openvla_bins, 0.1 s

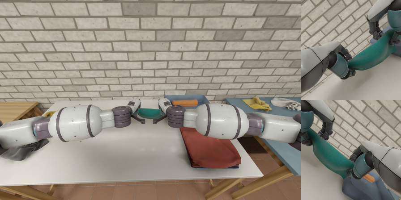R 80 76 738, -1 45 89, -14 -88 45, 27, tips 22 34 153, 30 81 155, 6 82 155. L -93 77 739, 0 46 89, -15 88 -45, 27, tips 22 -35 153, 30 -83 154, 6 -82 154. Base. Head 0 38. Camera 1502, 0 -79 -62

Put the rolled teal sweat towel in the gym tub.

128 128 128 128 128 128 53 128 128 128 128 128 128 128 128 128 128 128 128 128 128 128 54 128 128 128 128 128 128 128 128 128 129 114 128 128 128
